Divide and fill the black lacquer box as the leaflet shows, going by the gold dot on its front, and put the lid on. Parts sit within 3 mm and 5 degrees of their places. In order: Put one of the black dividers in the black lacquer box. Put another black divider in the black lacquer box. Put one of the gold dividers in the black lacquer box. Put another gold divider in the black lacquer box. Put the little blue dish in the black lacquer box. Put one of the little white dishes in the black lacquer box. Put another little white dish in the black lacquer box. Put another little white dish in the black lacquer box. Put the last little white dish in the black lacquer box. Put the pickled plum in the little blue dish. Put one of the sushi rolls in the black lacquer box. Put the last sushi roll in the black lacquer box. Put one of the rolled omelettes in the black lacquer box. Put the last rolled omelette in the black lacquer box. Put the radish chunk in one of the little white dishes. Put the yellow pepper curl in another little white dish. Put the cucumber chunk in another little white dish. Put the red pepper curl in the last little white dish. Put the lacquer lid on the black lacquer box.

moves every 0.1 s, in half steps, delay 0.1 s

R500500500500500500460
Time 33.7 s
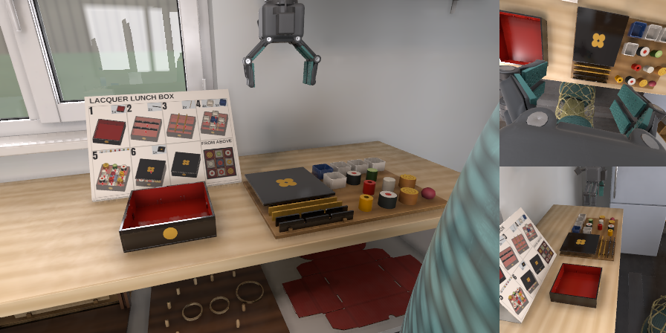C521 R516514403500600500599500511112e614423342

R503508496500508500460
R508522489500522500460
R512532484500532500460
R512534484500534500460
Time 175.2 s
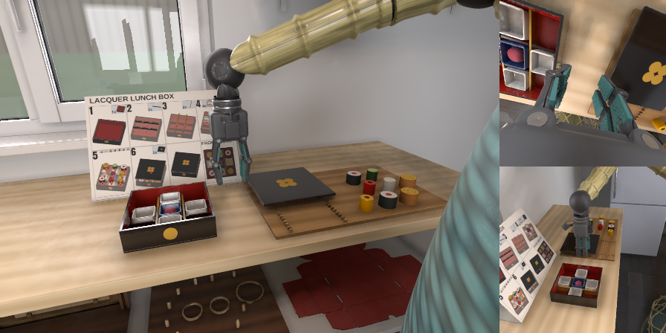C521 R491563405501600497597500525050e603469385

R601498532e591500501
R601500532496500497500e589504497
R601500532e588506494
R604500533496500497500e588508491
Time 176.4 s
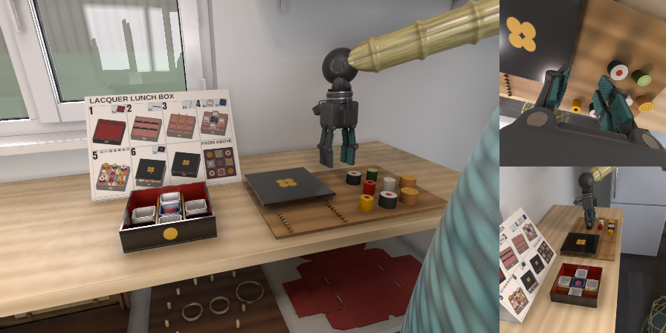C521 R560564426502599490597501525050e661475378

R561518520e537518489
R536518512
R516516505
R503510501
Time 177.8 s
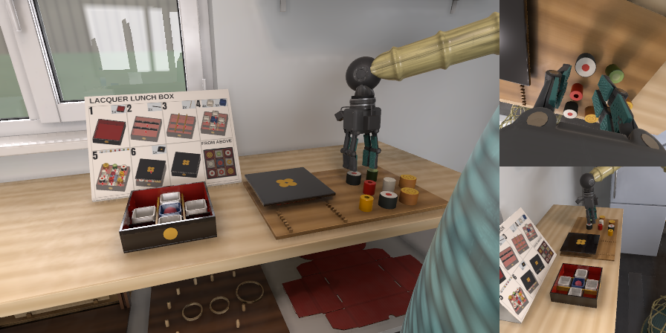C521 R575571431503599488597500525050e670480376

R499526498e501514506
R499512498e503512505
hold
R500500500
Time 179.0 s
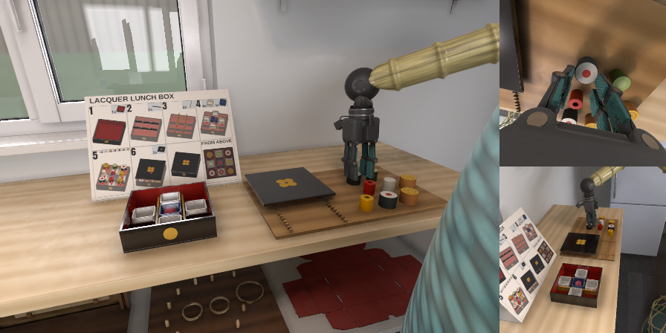C521 R575575431503599488597500525037e670482377

hold
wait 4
R498478501
R498454501
R492436498e498474488
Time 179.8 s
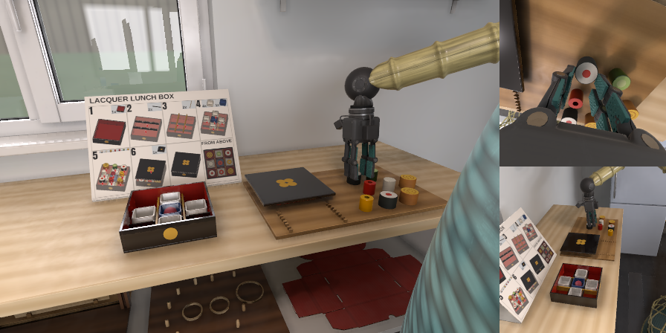C521 R575574431503599488597500525037e670481377

R481432494500502500500e491474491
R454450491499508498500e470476503
R427474487499516498500e446476513
R408492481500520500500e432480521
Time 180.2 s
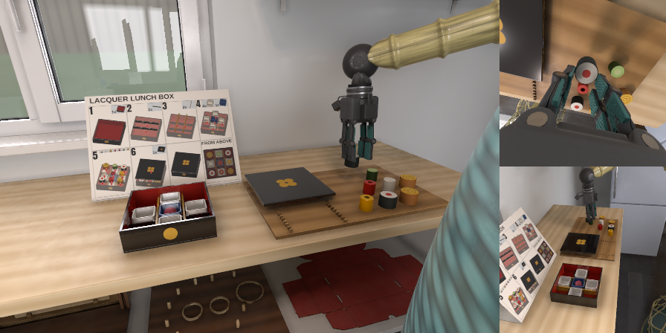C521 R567560429503599488598500521037e664474377

R399496477500520500500e425482522
R396498476500520500500e421482522
R395498477500520500500e419484519
R396496479501520502500e418486517
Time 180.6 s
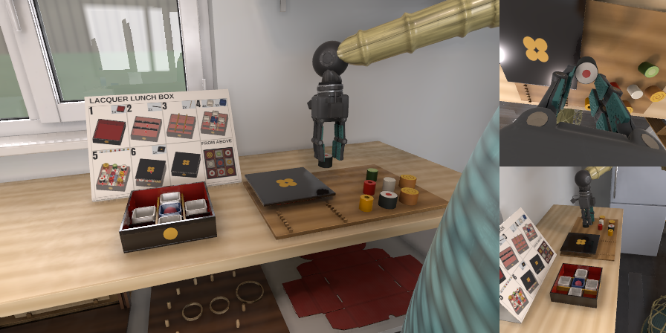C521 R545559425501599488600499505037e646470381

R396498476501520502500e419488514
R397498478501520502500e415488511
R397498478501520502500e415490507
R397496478500520500500e414492505
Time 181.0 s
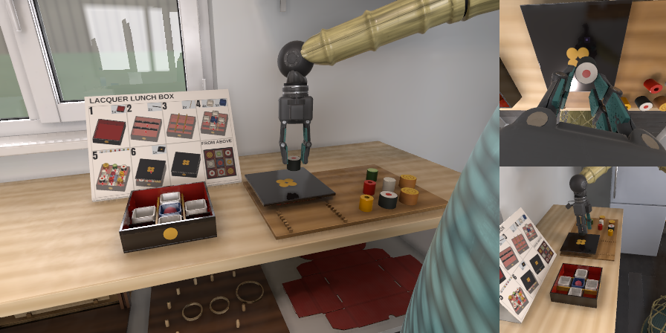C521 R525559421499599488600500492037e631467384

R396496476500520500500e412494502
R396498479501522502500e411494500
R396498479501520502500e412496497
R397496478501518502500e410500494
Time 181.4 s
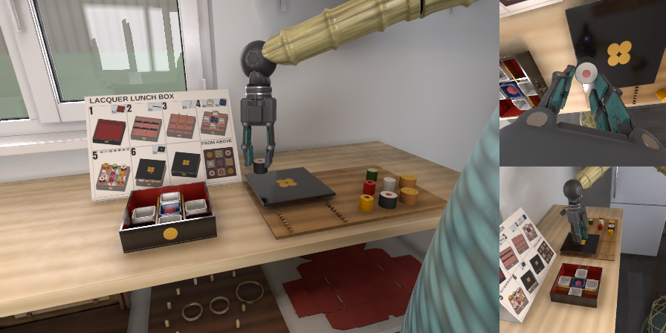C521 R502559416498599488597499476037e611466384

R396498476501518502500e411504491
R397500478501516502500e410506489
R399502477501516502500e412510488
R407508479503518501500e418512487
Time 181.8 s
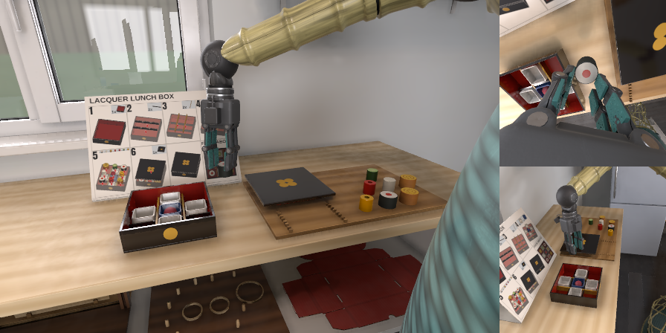C521 R478558411496599488593499463037e590467382

R421512484501518502500
R446516488501514502500
R472518495501510502500
hold
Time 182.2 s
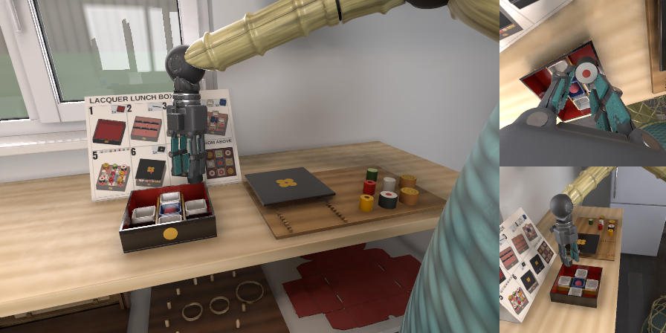C521 R461561407495599489587499452037e574469380

R500502500500502500500
hold
hold
hold
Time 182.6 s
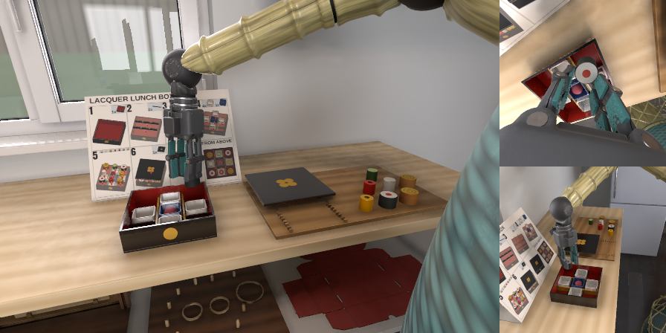C521 R460562407494599489586500449037e573470379

hold
hold
hold
R500518500
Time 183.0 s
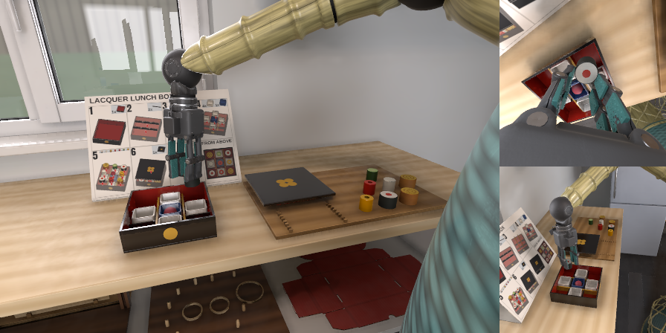C521 R460562407494599489586500449037e573470379

R503538501e499520512
R503550501
R501548502
R499538498
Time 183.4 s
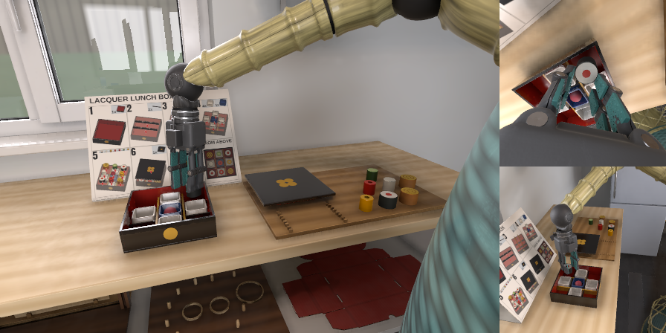C521 R460572407494599489586500449037e572474382

R499524498
R500510500
R502502499501500502506
hold
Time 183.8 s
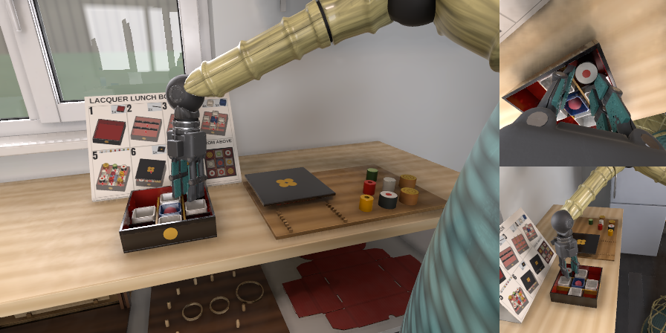C521 R460575407494599489586500449037e571475382

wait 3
R500500500
hold
hold
R500478500
R502456499e509484495
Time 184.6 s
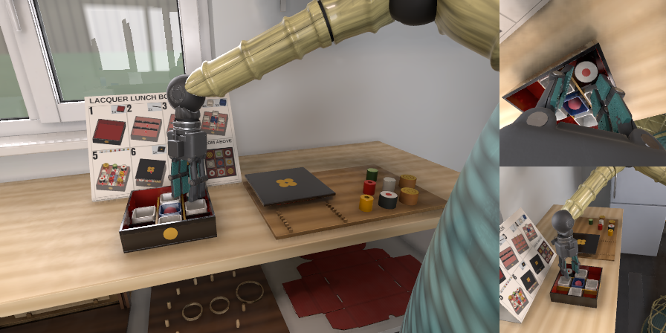C521 R460575407493599490586500449043e572475382

R511446499e520478494
R527450499501504497507e528470492
R555466500501510497500
R578484497503514496500
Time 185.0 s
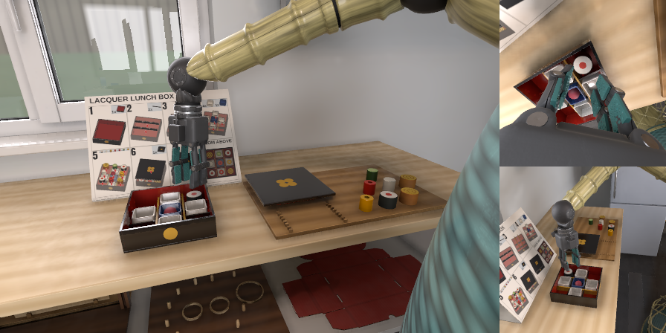C521 R463565407494599490586500448044e576470380

R594496497502516495500e569456490
R599498499502518495500e577460491
R604500499503518494500e577458486
R603498497504518495500e575460483
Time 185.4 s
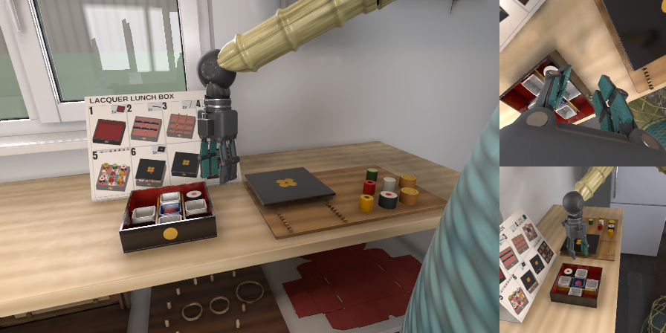C521 R486563406496600493577499437050e595457377

R603498497503518494500e571462480
R603500497502518495500e569464476
R601500498502518495500e568466475
R603498497503518494500e566468471
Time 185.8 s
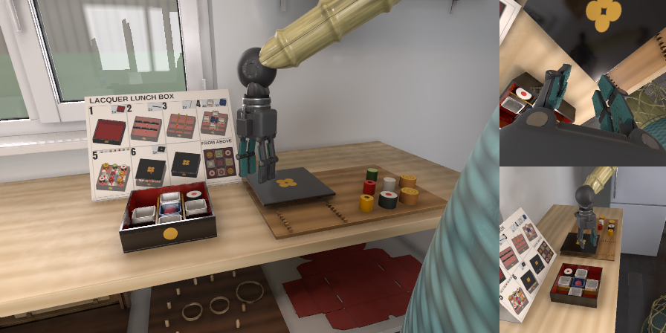C521 R506563406498600496569499428050e608451373

R603498497503518494500e565468469
R603500497503518494500e563472469
R603500497503518494500e563474469
R603498497502520495500e562476467
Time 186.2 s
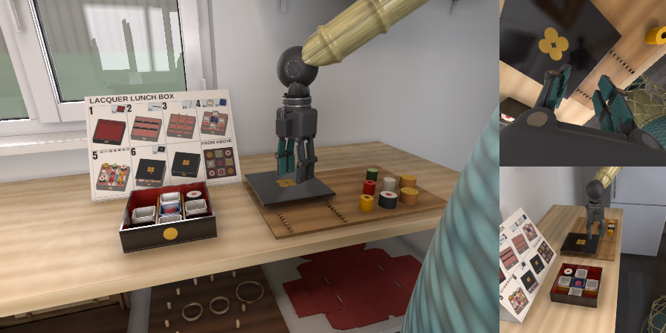C521 R532563405502600499557499418050e627442365

R601498498502520495500e561478465
R601500498503518494500e560480463
R604500499503516494500e562484462
R603498497503514494500e562486462
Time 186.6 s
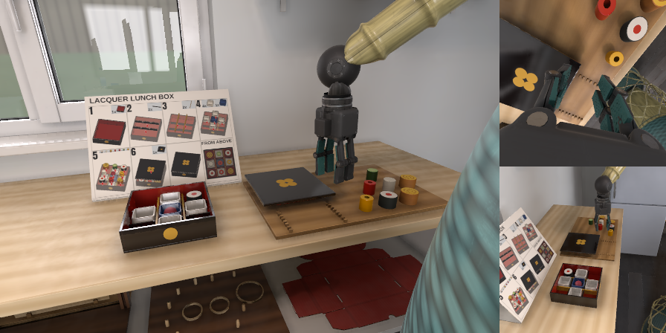C521 R554563404505600501544499410050e642438356

R603502497502514495500e562490462
R601506498502514495500e558492464
R593510500503516494500e546494466
R579516499503518494500e529494473
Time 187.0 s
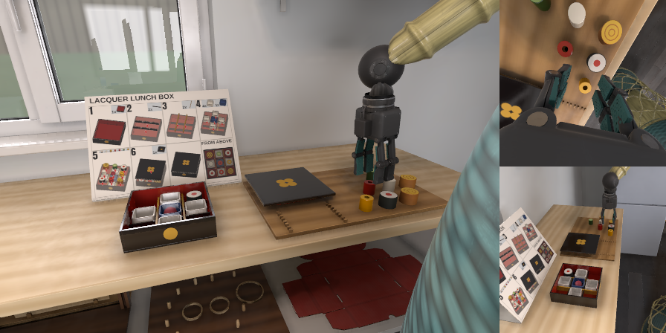C521 R577564403508600502534499406050e655436348

R552520499503514494500e509496488
R528520501502508495500
R510512501
hold
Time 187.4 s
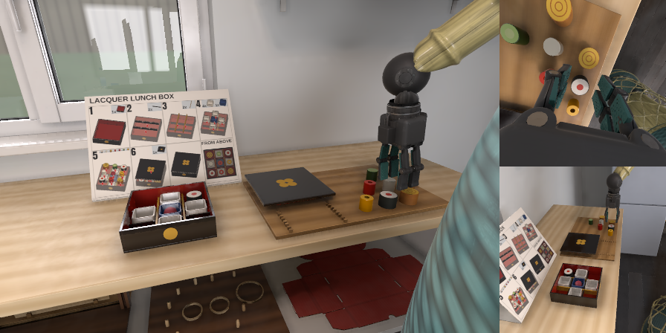C521 R587569403511599503525500403050e657436347

hold
hold
hold
hold
hold
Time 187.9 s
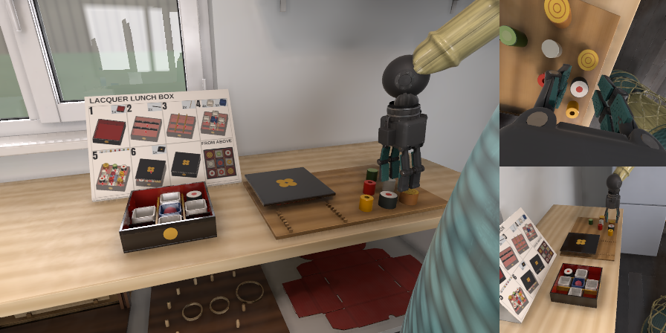C521 R587569403512599503525500403050e656436347

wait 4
R497516499
R496530497500502500500
R496532497
R499526498e495510516
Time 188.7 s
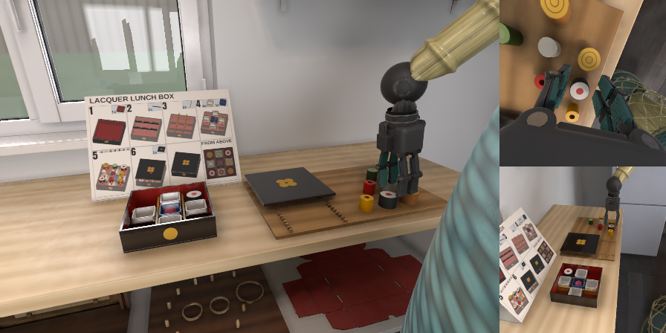C521 R587573403512599503525500403050e654436349

R500514500
R500504500
hold
R499498498500500500489
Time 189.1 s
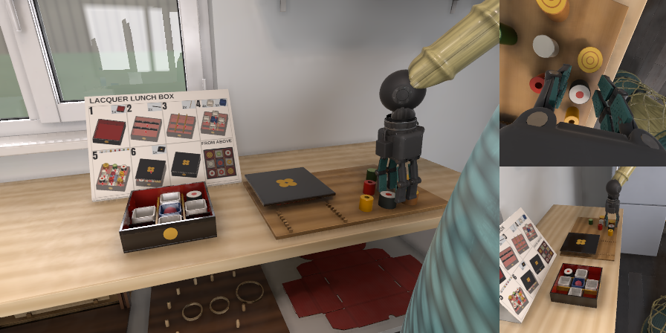C521 R587576403512599503525500403050e653438351

R500500500
hold
hold
R500500500500500500497
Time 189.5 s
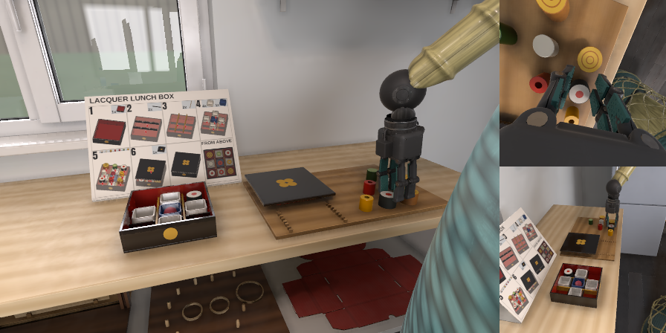C521 R587576403511599503525500403039e654438351

hold
hold
hold
hold
hold
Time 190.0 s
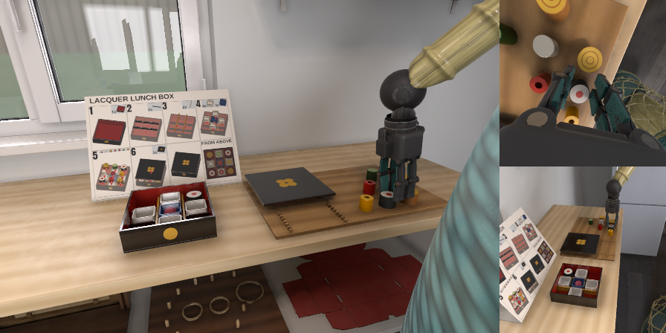C521 R587576403511599503525500403037e654438351

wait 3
R497500499e505504502
Re522516507
Re533526512
Re537528514
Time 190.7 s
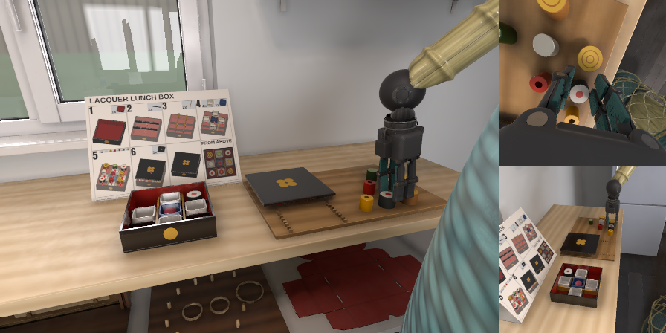C521 R586576403511599503525500403037e658441352

R500492500
R500472500
R497452499
R495436498
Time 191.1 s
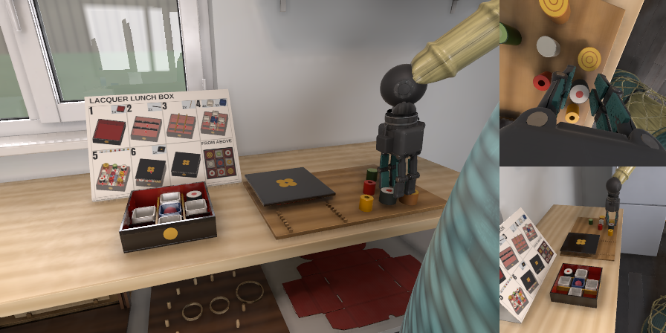C521 R587572403511599503525500403037e661442352

R486438499500498500500e505482472
R469456496500494500500e493488490
R448478492500492500500e470490507
R423490487500488500500e445490520
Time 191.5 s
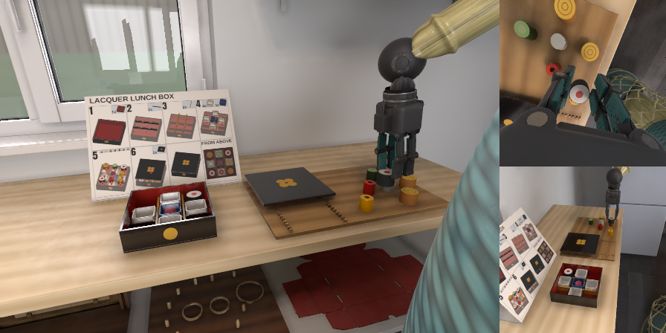C521 R582560402511599503528500404037e662438346

R407496484500484500500e430492526
R399498482500484500500e423494530
R397500482500484500500e420496529
R397500482500484500500e421500527
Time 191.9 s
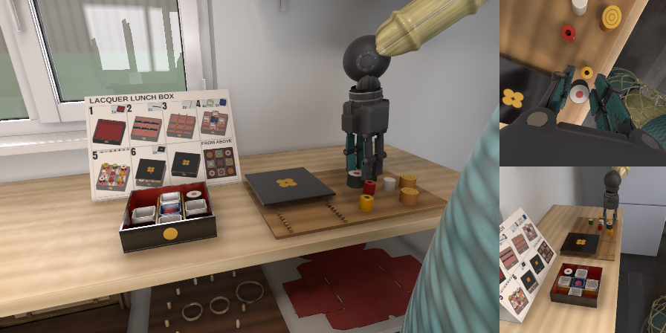C521 R558559398511599505540500408037e642435353

R397498481498484501500e423502526
R397498482499484503500e424504523
R397500482501484502500e423506521
R396498483501484502500e422508519
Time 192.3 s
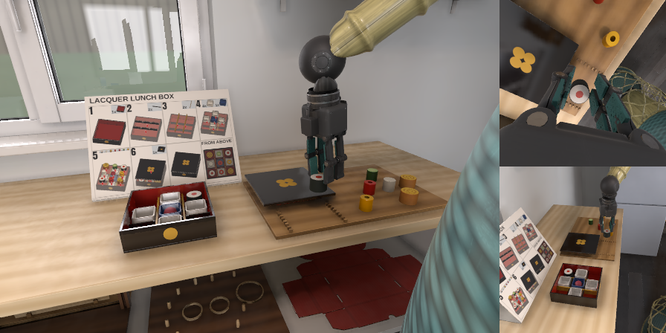C521 R535559394511599506551500414037e624436358

R396498483499484503500e422510519
R397498482499484503500e423512517
R397498482501484502500e421514513
R396498483501482502500e420518511
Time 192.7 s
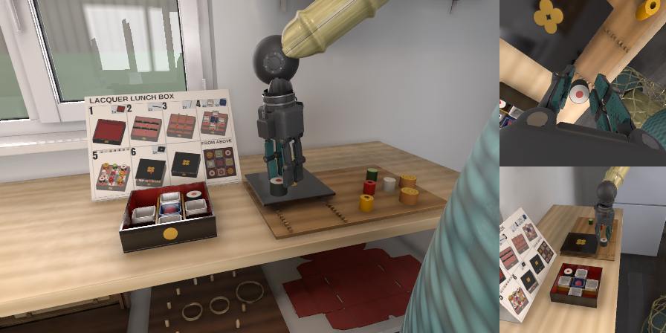C521 R515559391510599507560500420037e611438361

R396498483501482502500e421520509
R397500482500484500500e421522509
R397498482500484500500e421524506
R397498482501484502500e422524503
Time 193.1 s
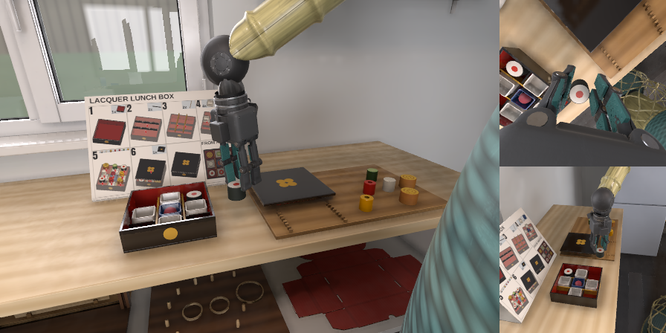C521 R492558387509599508570499428037e592442363

R397500482501484502500e428534509
R397500482501486502500e430540513
R397500482499488503500e425538504
R397500482501488502500e421534493
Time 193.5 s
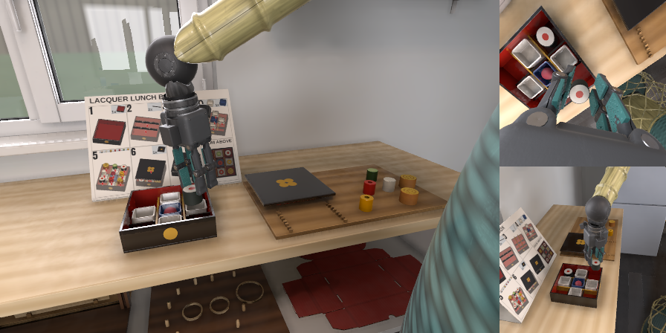C521 R466558383508599509578499438037e570451365

R401504481501486502500e422536490
R412510484501484502500e427536491
R428514489501486502500e444538498
R453516493501488502500e469542514
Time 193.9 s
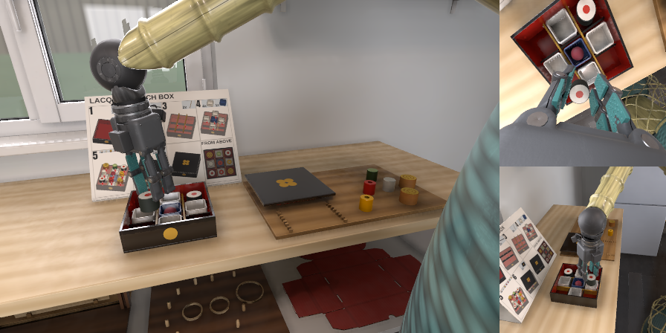C521 R446560379507599510584499446037e554460364

R478516498e490538524
R494508501501498502500
hold
hold
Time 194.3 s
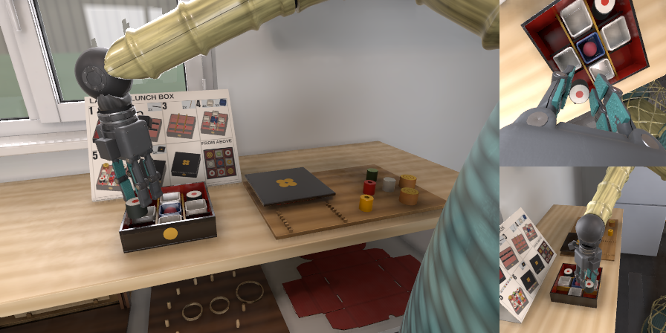C521 R443562379506599510586500449037e553465366

hold
hold
hold
R502500499
hold
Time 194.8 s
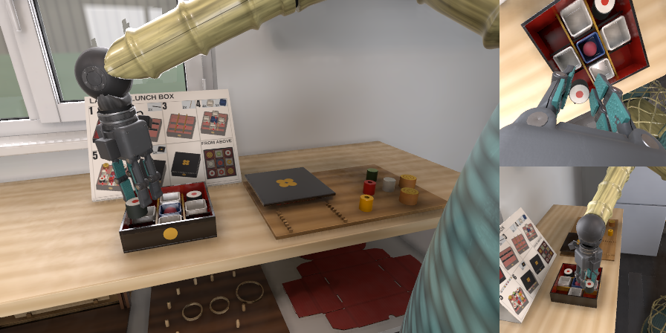C521 R443562379506599511586500449037e553465366

hold
hold
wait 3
R502518499
R501538497
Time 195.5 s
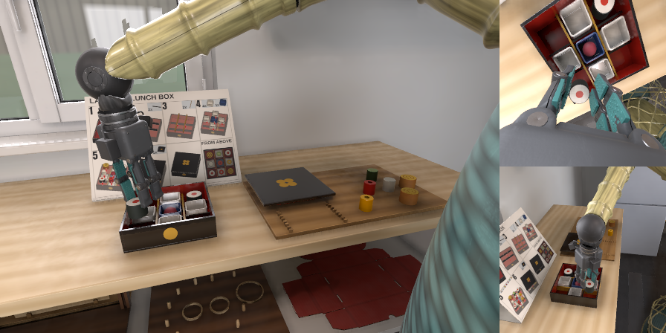C521 R444564379506599511586500449037e553465367

R499550498e490524510
R499548498e491526514
R502538499
R502526499
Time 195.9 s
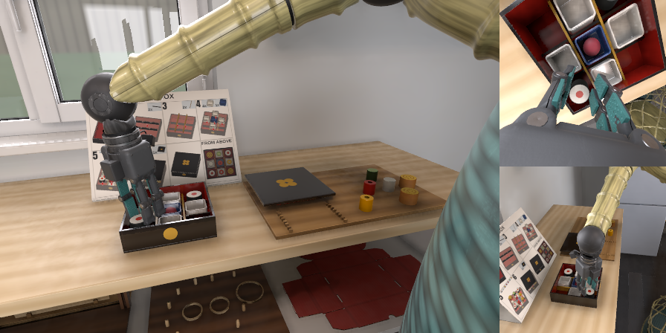C521 R444574379506599510586500449037e551470369

R500512500
R500502500500500500505
hold
hold
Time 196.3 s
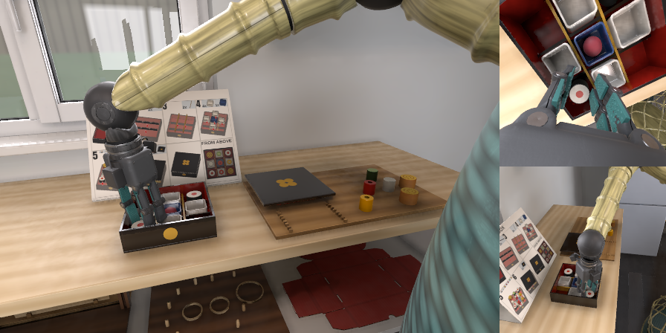C521 R444576379506599510586500449041e550470369

hold
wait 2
R500478500
R503456501
R513444502500498500500e525478500
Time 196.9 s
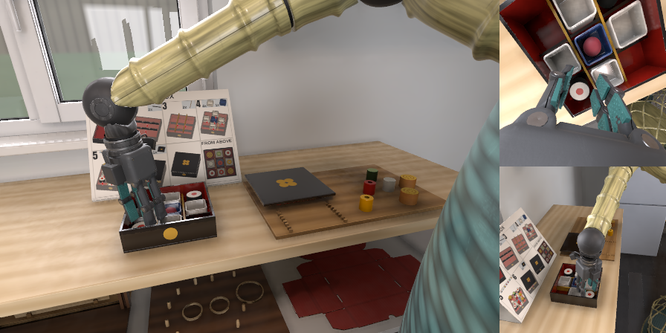C521 R444571379506599511586500449042e552468368

R527448504498496501508
R555468509496492500500
R582486513496488500500e579478525
R599496515496486500500e595484533
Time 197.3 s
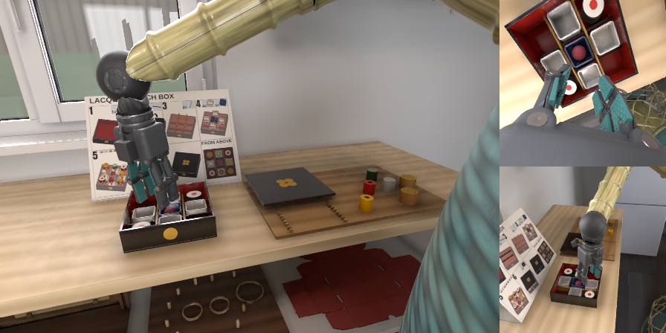C521 R455563380505599509589500454050e565462371

R604500517496484500500e601486532
R606500516493484499500e602490529
R605500514493486499500e603494526
R604500517495486498500e604498524
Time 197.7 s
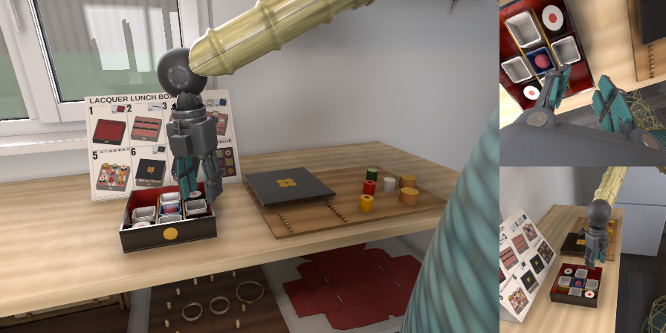C521 R476563383503600506593499464050e582460376

R606500516495484498500e606502520
R606500516493484499500e608504515
R604500517493486499500e608506510
R604500517496486500500e606510507
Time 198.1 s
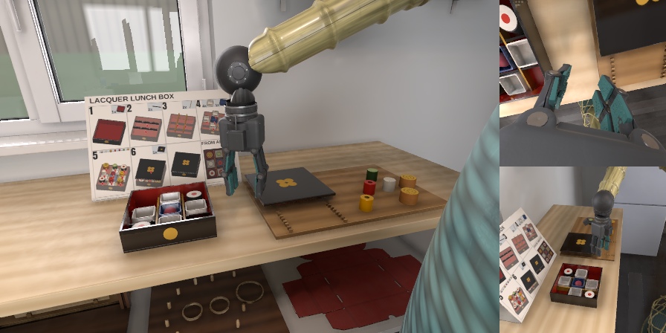C521 R499563387502600503597498476050e606460380

R606502516496484500500e607512501
R606500516495484498500e606516498
R606500516495486498500e606520495
R603500515495486498500e605520489
